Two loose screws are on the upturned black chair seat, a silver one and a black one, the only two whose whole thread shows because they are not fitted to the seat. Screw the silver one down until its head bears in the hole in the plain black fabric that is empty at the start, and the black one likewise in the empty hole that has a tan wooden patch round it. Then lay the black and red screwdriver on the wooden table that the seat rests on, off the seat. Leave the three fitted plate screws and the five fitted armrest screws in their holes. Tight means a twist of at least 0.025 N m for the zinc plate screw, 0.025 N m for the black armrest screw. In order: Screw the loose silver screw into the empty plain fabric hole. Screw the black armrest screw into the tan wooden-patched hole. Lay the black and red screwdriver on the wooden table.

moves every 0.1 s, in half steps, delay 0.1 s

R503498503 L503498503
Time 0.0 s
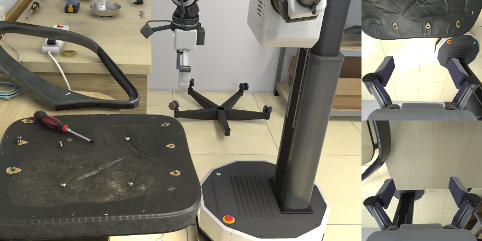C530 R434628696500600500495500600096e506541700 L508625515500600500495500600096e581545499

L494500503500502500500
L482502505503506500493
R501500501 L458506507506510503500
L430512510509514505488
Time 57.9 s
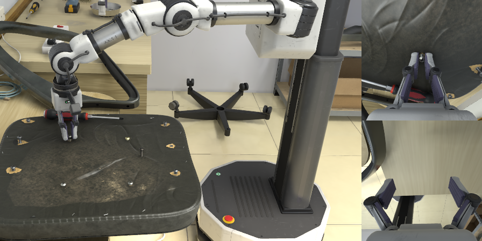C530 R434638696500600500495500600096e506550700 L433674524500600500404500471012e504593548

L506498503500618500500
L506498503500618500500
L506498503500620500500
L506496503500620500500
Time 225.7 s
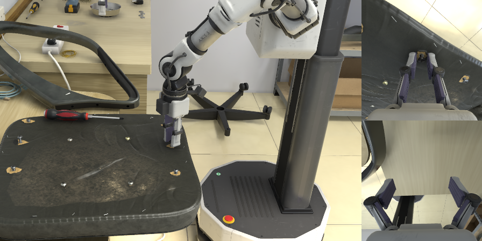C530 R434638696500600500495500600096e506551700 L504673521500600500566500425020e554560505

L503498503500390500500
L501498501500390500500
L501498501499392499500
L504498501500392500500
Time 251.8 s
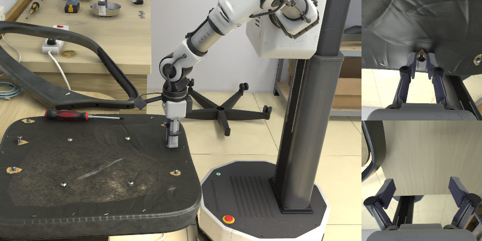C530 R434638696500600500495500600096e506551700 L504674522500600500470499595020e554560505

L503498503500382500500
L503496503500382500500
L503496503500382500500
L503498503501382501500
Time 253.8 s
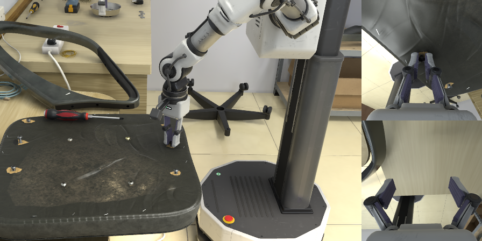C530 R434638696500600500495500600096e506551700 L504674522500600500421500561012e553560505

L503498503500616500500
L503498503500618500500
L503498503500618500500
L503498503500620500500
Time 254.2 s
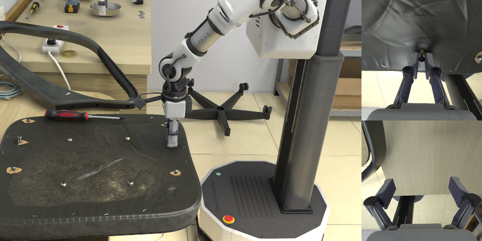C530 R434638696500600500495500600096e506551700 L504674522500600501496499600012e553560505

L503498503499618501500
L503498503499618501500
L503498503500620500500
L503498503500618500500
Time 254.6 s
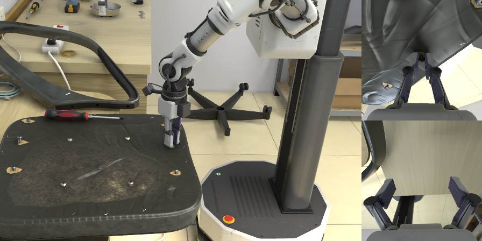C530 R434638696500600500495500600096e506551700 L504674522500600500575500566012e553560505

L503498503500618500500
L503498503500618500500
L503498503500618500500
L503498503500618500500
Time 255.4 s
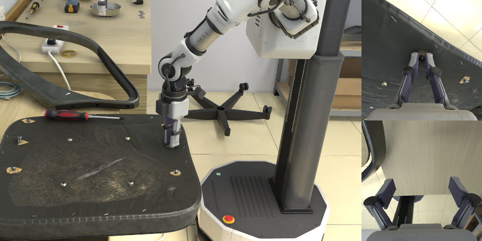C530 R434638696500600500495500600096e506551700 L504674522501600499549499413012e552560506

L503498503500610500500
L503498503500568500500
L503498503501524501500
hold
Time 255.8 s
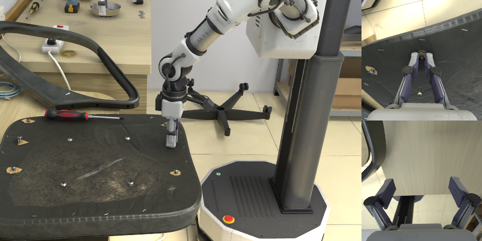C530 R434638696500600500495500600096e506551700 L504674522500600499479499402012e553560506

hold
L504498501500450500510
L504498501500400500508
L501498501500382500500
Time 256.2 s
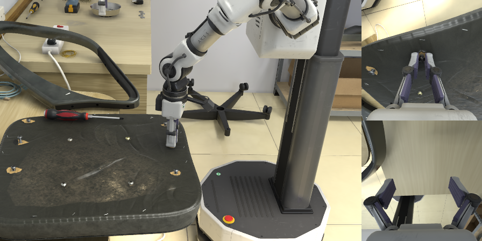C530 R434638696500600500495500600096e506551700 L504674522500600500490500400015e553560505

L501498501500382500500
L504498501500382500500
L504498501500382500500
L503498503500382500500
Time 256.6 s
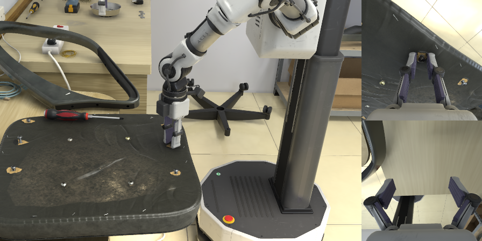C530 R434638696500600500495500600096e506551700 L504674522500600500571500430020e553560505

L501498501500382500500
L501496501500382500500
L503496503500380500500
L503498503500382500500
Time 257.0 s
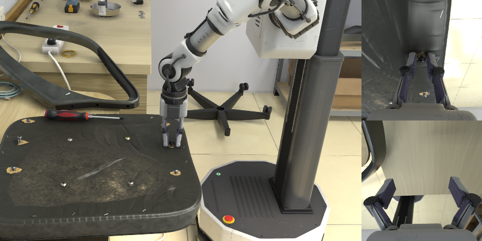C530 R434638696500600500495500600096e506551700 L504674522501600500599499511020e553560505

L504498501500382500500
L503498500500382500500
L501498501500384500500
L503498503500382500500
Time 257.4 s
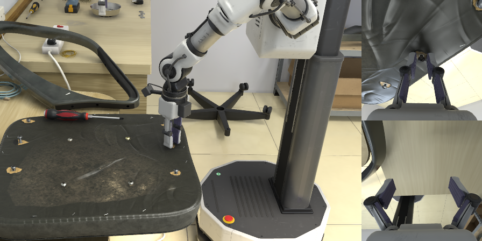C530 R434638696500600500495500600096e506551700 L504674521500600501555499583020e553560505

L503498503500382500500
L504498501500382500500
L504498501500380500500
L503496503500382500500
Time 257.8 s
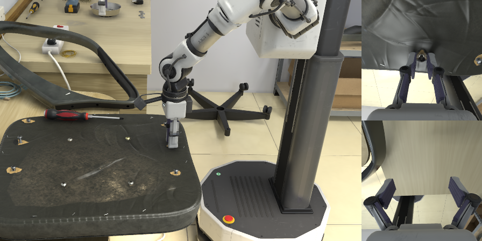C530 R434638696500600500495500600096e506551700 L504674522500600500470500595020e553560505

L501496501500382500500
L501498501500382500500
L501498501500382500500
L504498501500382500500
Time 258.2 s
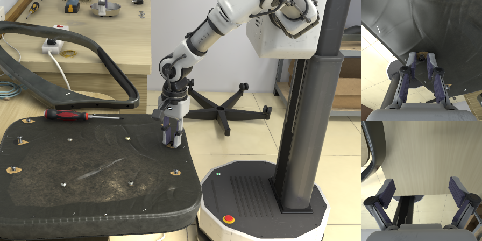C530 R434638696500600500495500600096e506551700 L504674522500600500407500537020e553560505

L504498501499380501500
L503498503499382501500
L501496501500390500500
L501496501500432500500
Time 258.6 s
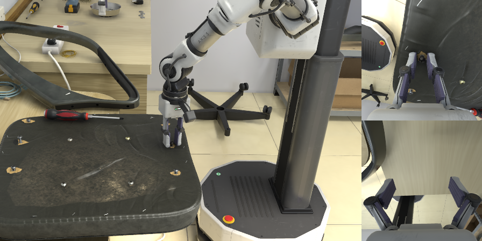C530 R434638696500600500495500600096e506551700 L504674522500600500413500451020e553560505

L503498503499476501500
hold
hold
L503496500500550500487
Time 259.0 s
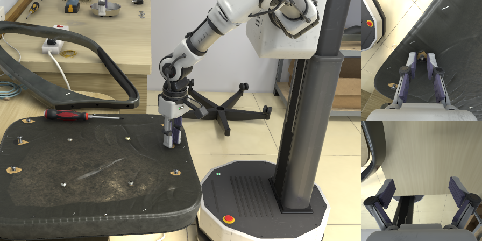C530 R434638696500600500495500600096e506551700 L504674522500600499432499427020e553560505

L503496500500598500500
L501498501500616500500
L503498503500618500500
L503498503500618500500
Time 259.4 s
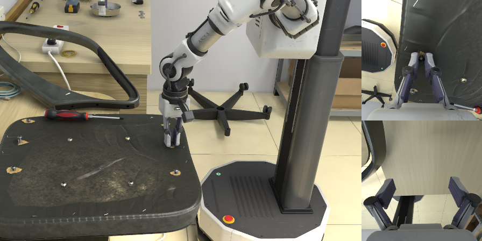C530 R434638696500600500495500600096e506551700 L504674521499600500403499477012e554560505

L503498503500618500500
L503498503500618500504
L503498503500618500500
L504498501499620499500
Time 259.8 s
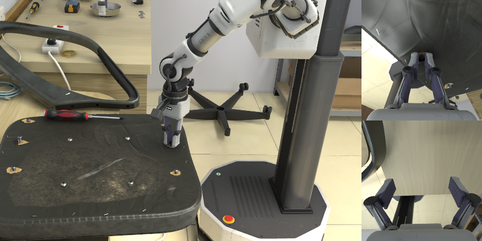C530 R434638696500600500495500600096e506551700 L504674521499600501420499560012e554560504

L504498501499618499500
L504498501500618500500
L504498501500616500500
L504498501499616501500
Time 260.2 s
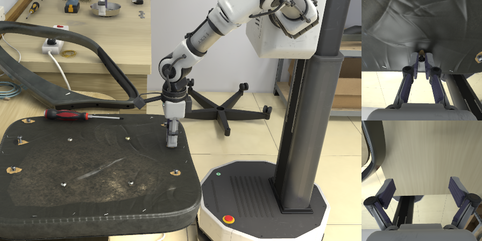C530 R433638696500600500495500600096e506551700 L504674522500600501497499600012e554560505

L504498501497618500500
L504498501499620499500
L504498501499618499500
L504498501500616500500
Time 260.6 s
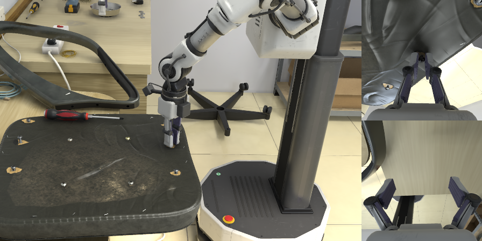C530 R434638696500600500495500600096e506551700 L504674522501600501576499566012e553560505

L504498501500618500500
L504498501499618501500
L504498501499620501500
L504498501500618500500
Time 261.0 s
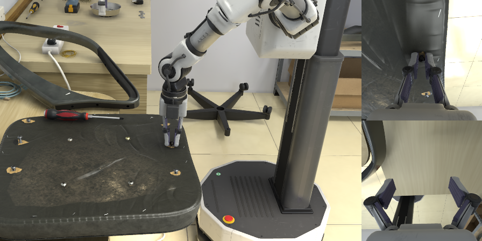C530 R434638696500600500495500600096e506551700 L504674522500600500599500484012e553560505

L504498501499618499500
L504498501499618499500
L504498501500616500500
L504498501500618500500
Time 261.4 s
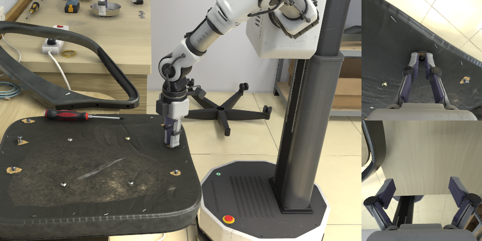C530 R434638696500600500495500600096e506551700 L504674522501600499549499413012e553560505

L504498501500610500500
L504498501500570500500
L503498503500524500500
L503498503500504500500
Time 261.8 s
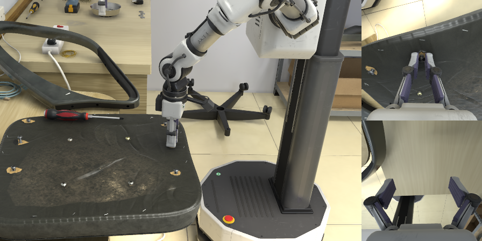C530 R434638696500600500495500600096e506551700 L504674522500600500479500402012e553560505

hold
L504498501500492500510
L504498501500450500508
L501498501500406500500
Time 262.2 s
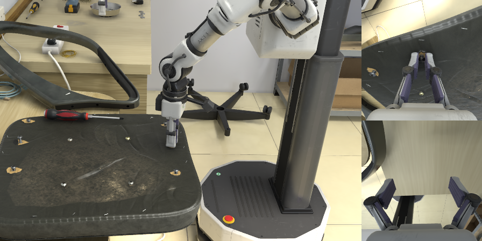C530 R434638696500600500495500600096e506551700 L504674522500600500479500402014e553560505

L501498501500386500500
L501498501500382500500
L503496500500382500500
L504496501500384500500
